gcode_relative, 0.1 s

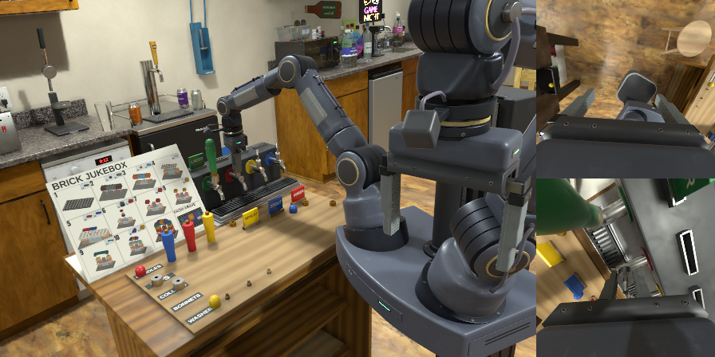R 256 -706 145, 0 0 -100, 1 -100 0, 27. L 331 369 429, 0 0 -100, 42 -91 0, 110. Base. Camera 630 677 674, -31 -87 -38, -93 36 -8

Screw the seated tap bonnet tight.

T1 G91 G1 X0.0 Y0.0 Z0.0 A0.0 B0.0 C-11.8 S20.3
